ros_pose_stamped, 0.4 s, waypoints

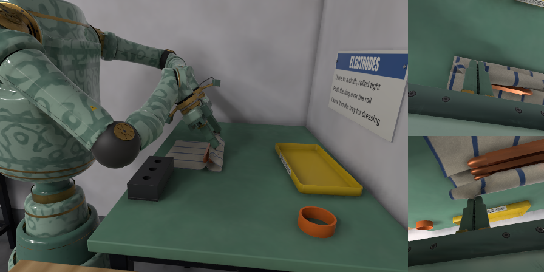R 512 -49 931, 57 -6 -82, 13 99 2, 2. L 531 107 932, 58 -8 -81, -13 -99 0, 2. Base. Camera 457 -791 1184, 3 95 -30, 100 -2 3
right_pose: {position: {x: 0.5121, y: -0.0489, z: 0.9311}, orientation: {x: 0.066, y: 0.952, z: -0.010, w: 0.300}}
right_gripper: {position: 0.0017}
left_pose: {position: {x: 0.5312, y: 0.1072, z: 0.9316}, orientation: {x: 0.950, y: -0.065, z: 0.306, w: 0.019}}
left_gripper: {position: 0.0018}
base: {forward: 0.0000, left: 0.0000, turn_left: 0.000}

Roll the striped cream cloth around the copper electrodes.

right_pose: {position: {x: 0.4672, y: -0.0419, z: 0.8978}, orientation: {x: 0.067, y: 0.952, z: -0.013, w: 0.297}}
right_gripper: {position: 0.0013}
left_pose: {position: {x: 0.4847, y: 0.1133, z: 0.8980}, orientation: {x: 0.951, y: -0.065, z: 0.303, w: 0.018}}
left_gripper: {position: 0.0016}
